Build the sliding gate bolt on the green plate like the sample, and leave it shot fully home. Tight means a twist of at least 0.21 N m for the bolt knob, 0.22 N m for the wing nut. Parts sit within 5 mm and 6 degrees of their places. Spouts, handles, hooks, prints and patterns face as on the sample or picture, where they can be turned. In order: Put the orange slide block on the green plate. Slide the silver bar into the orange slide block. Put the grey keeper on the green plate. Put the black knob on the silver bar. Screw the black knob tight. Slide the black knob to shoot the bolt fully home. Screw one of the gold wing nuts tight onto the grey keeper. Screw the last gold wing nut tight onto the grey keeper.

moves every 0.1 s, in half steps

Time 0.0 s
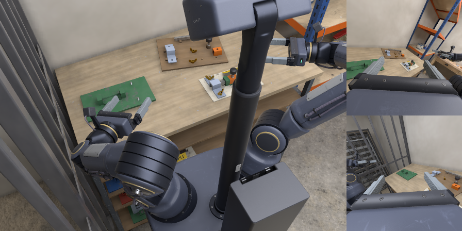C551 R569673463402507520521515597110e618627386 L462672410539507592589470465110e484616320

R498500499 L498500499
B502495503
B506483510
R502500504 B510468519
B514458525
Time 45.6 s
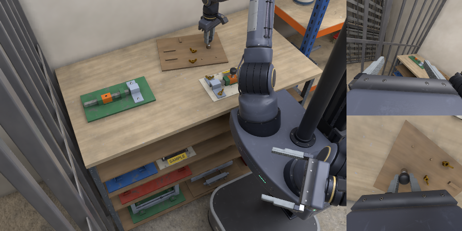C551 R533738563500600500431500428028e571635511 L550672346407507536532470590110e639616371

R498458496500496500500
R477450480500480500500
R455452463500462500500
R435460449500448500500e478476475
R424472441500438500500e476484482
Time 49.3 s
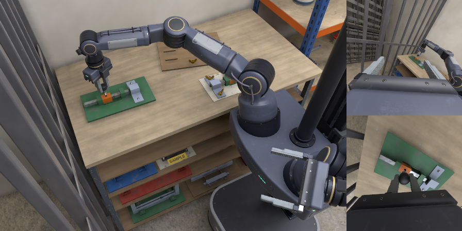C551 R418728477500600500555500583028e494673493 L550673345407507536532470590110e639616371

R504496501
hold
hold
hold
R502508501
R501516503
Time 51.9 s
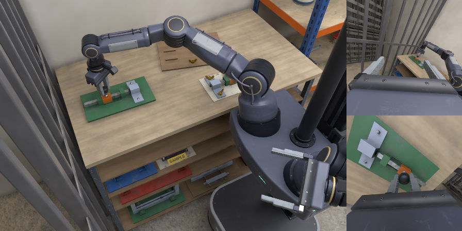C551 R418733478500600500446500416028e495673493 L550673345407507536532470590110e639616371

R503504499500612500500e498510503
R503504499500612500500
R503504499497612501500
R503504499497612501500
R503504499500612500500
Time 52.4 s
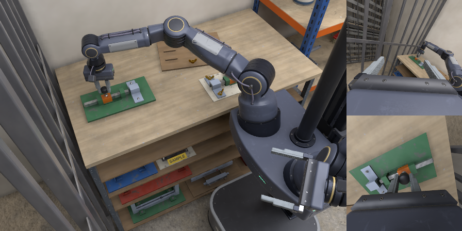C551 R418733478500600500400500504028e495673493 L550673345407507536532470590110e639616371

R503504499500612500500e502500501
R503502499500612500500e501512506
R503502499500606500500
R503502499499596502500
R503502499500580500500
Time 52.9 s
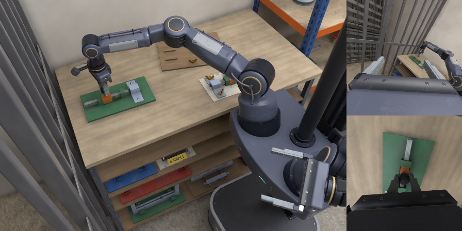C551 R418733478500600500446500584028e495673494 L550673345407507536532470590110e639616371

R504502501498568499500e501478491
R503502502498542499500
R503502502500516500500
hold
R502502501500502500500
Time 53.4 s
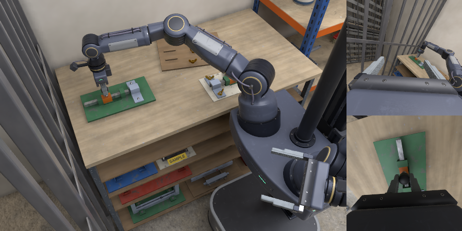C551 R418733478500600499469500595028e495670493 L550673345407507536532470590110e639616371

hold
hold
R503502499502498501511
R502502497502488501500
R501502498500450500500e498514503
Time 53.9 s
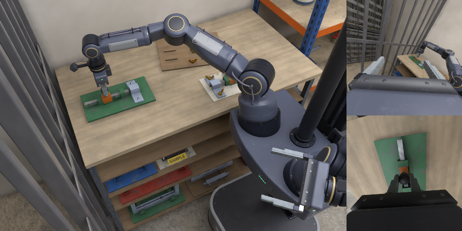C551 R418733478500600500462500592028e495670493 L550673345407507536532470590110e639616371

R501502498500412500500
R501502498500394500500
R503500499500390500500
R503498499502392501500
R503496499502390501500
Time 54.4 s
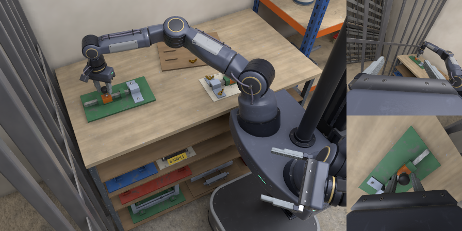C551 R418734478500600500402500518039e495674494 L550673345407507536532470590110e639616371

R503496499500390500500
R503498499500392500500
R503498499500392500500
R504496498500388500500
R502496497500390500500
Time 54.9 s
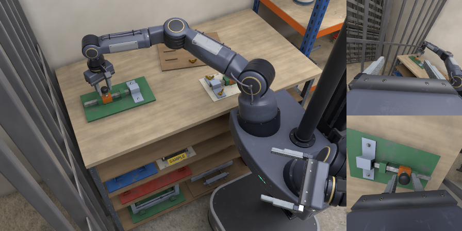C551 R418734478500600500434500425039e495675494 L550673345407507536532470590110e639616371

R501498498500392500500
R503498499500390500500
R503498499501390503500
R503496499501392503500
R503496499500392500500
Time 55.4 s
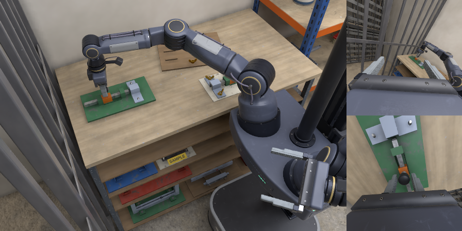C551 R418734478500600500531500405039e495677495 L550673345407507536532470590110e639616371

R503498499500392500500
R503498499502390501500
R502498501502392501500
R503498499500394500500
R503498499500392500500
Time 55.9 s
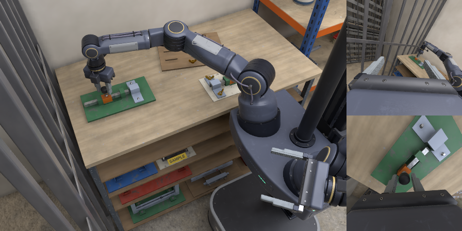C551 R418734478500600500597500477039e494679495 L550673345407507536532470590110e639616371

R503496499502390501500
R503496499502390501500
R503498499500392500500
R503498499500394500500
R503496499499398502461
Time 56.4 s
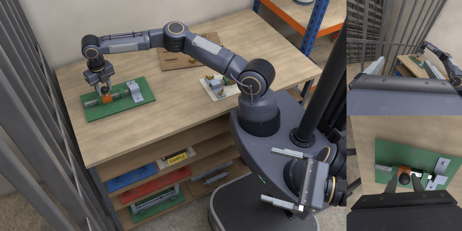C551 R418734478500600500570500571039e494680495 L550673345407507536532470590110e639616371

R503496499499438502500
R503498499502490501500
R501498498502546501500
R501496498500588500500
R503496499498606499500
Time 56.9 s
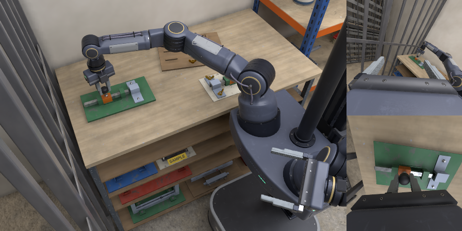C551 R418734478500600500587500550028e494680495 L550673345407507536532470590110e639616371

R503496499500610500500
R503496499500610500500
R503496499500608500500
R503496499500606500500
R504496498500608500500
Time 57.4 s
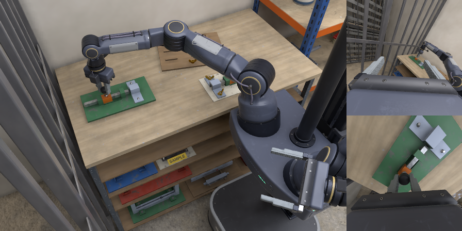C551 R418734478500600500587500451028e494678495 L550673345407507536532470590110e639616371

R504496498500610500500
R503496499498610499500
R503496499498608499500
R503496499500608500500
R503496499500610500500
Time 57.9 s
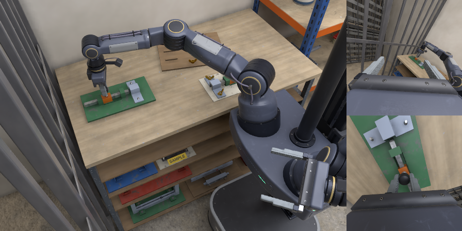C551 R418734478500600500502500400028e494677495 L550673345407507536532470590110e639616371

R501496498500608500500
R501496498500608500500
R504496498499608502500
R504496498499610502500
R503498499500608500500
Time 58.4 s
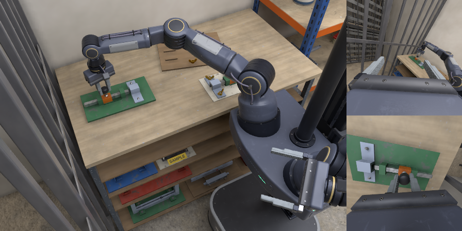C551 R418734478500600500415500447028e495676494 L550673345407507536532470590110e639616371

R501498498500608500500
R501496498499608502500
R503496499499610502500
R503496499499610502500
R503498499499608502500
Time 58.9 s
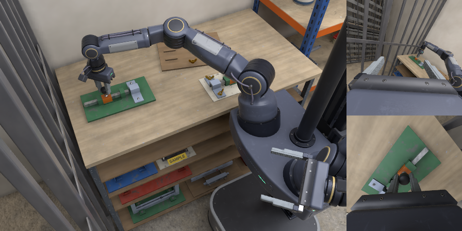C551 R418734478500600500411500545028e494674494 L550673345407507536532470590110e639616371

R503498499500608500500
R503496499500602500500
R502496501500596500500e502484494
R502496501500568500500e501480491
R502496501500528500500
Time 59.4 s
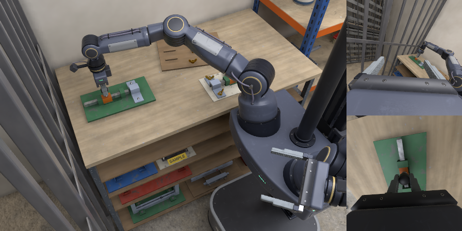C551 R418734478500600499469501595028e495671492 L550673345407507536532470590110e639616371

hold
hold
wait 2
R503496499502498501511
R504496498502488501500
R504496498500452500500e503512507
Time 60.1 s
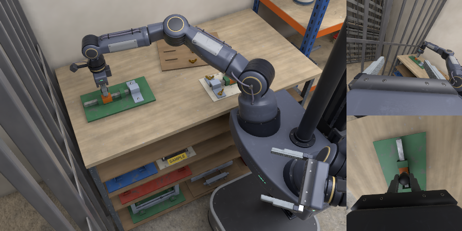C551 R418734478500600500466500594028e495671492 L550673345407507536532470590110e639616371

R504496498500412500500
R503498499502394501500
R503500499502392501500
R503500499500392500500
R503498499500390500500
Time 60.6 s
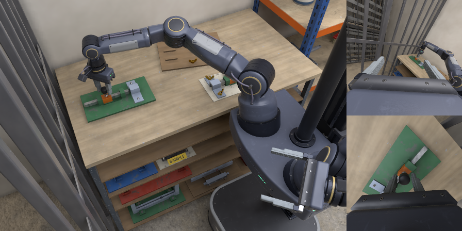C551 R418734478500600500404500529039e495674494 L550673345407507536532470590110e639616371

R503496499500390500500
R503496499500390500500
R503498499500390500500
R501498498500390500500
R501498498502392501500
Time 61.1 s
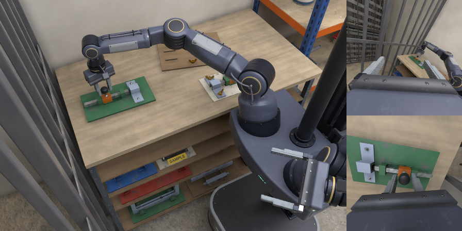C551 R418734478500600500427500432039e494676494 L550673345407507536532470590110e639616371

R503498499502392501500
R503496499500392500500
R503496499500392500500
R503498499500392500500
R503498499500390500500
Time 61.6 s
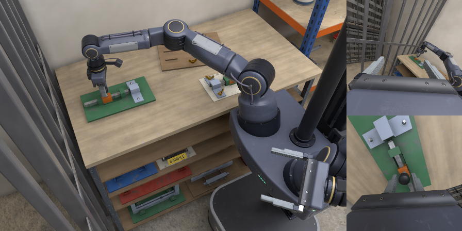C551 R418734478500600500520500402039e494678495 L550673345407507536532470590110e639616371

R503498499502388501500
R503498499502392501500
R503498499500392500500
R503498499500394500500
R503498499500394500500
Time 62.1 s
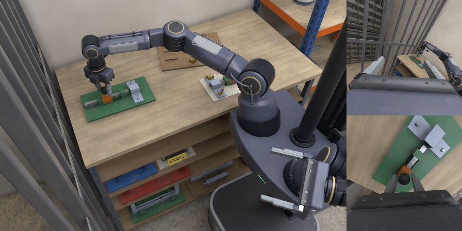C551 R418734478500600500594500467039e494679495 L550673345407507536532470590110e639616371

R503496499500390500500
R503496499499392502500
R503496499499390502500
R503498499502394501500
R503498499502400501461
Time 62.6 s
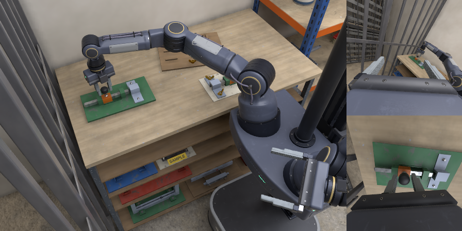C551 R418734478500600500577500564039e494680495 L550673345407507536532470590110e639616371

R503498499500438500500
R503496499500490500500
R501496498499546502500
R501498498499588502500
R501498498500606500500
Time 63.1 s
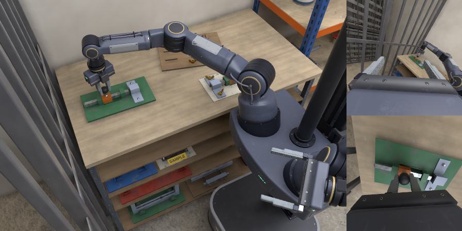C551 R418734478500600500581500558028e494680495 L550673345407507536532470590110e639616371

R501498498500608500500
R503498499499610502500
R503498499499608502500
R503498499500610500500
R503498499500612500500
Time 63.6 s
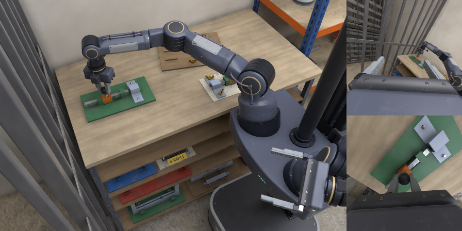C551 R418734478500600500592500461028e494679495 L550673345407507536532470590110e639616371

R503498499500612500500
R503498499500608500500
R503498499500608500500
R503498499500610500500
R503498499500608500500
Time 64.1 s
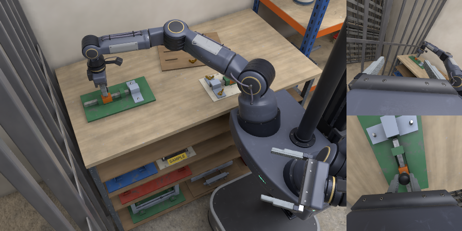C551 R418734478500600500512500401028e494677495 L550673345407507536532470590110e639616371

R503498499500608500500
R504498498500610500500
R504498498500608500500
R504498498498610499500
R503498499497608501500
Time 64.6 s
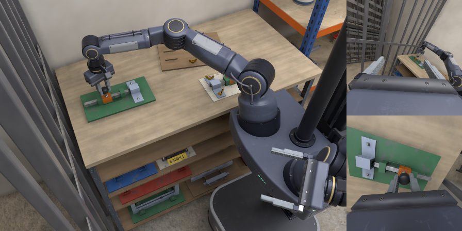C551 R418734478500600500421500438028e494676494 L550673345407507536532470590110e639616371

R503498499500608500500
R501498498500610500500
R501498498499608502500
R501498498500610500500
R503498499500610500500
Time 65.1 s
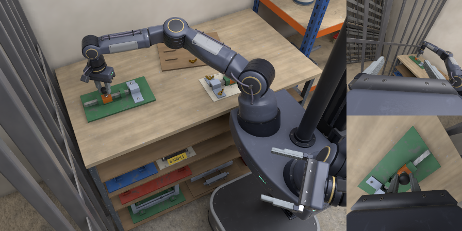C551 R418734478500600500407500536028e494675494 L550673345407507536532470590110e639616371

R503498499499606502500
R503498499500594500500
R503498499500580500500
R502498501500568500500e501480491
R502498501498542499500
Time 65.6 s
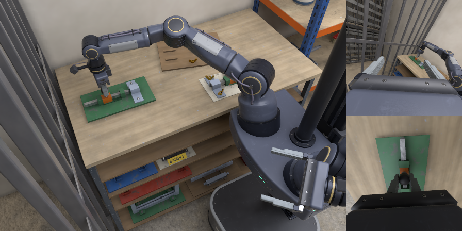C551 R418734478500600500463500593028e495672493 L550673345407507536532470590110e639616371

hold
hold
R503498499502498501511
R504498498502488501500
R504498498502450501500e500512507
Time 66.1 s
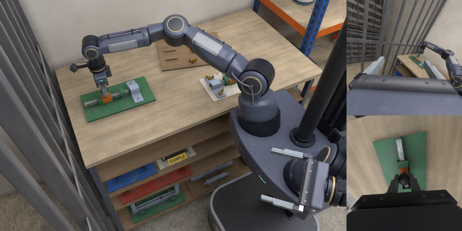C551 R418734478500600500466500594028e495671492 L550673345407507536532470590110e639616371

R503498499500412500500
R503498499500394500500
R503496499500392500500
R503496499500390500500
R503498499500390500500
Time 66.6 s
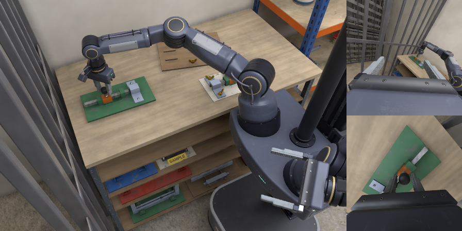C551 R418734478500600500404500528039e495674494 L550673345407507536532470590110e639616371

R503498499500392500500
R503498499500392500500
R503498499500390500500
R501498498499392502500
R503498499501392503500
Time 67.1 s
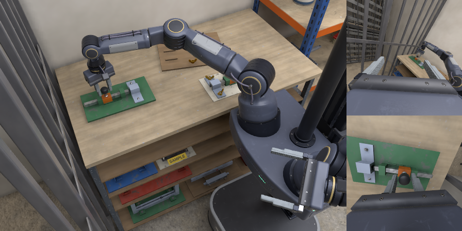C551 R418734478500600500426500432039e494676494 L550673345407507536532470590110e639616371

R503498499502390501500
R503496499500390500500
R503496499500392500500
R503498499502392501500
R503498499502392501500
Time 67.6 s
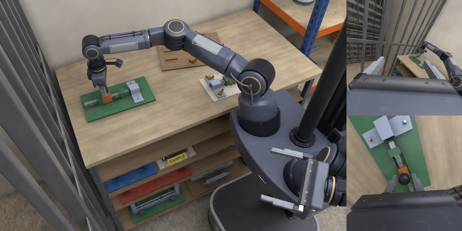C551 R418734478500600500521500402039e494678495 L550673345407507536532470590110e639616371

R503498499500392500500
R503498499500392500500
R501498498502390501500
R503496499502390501500
R503496499500390500500
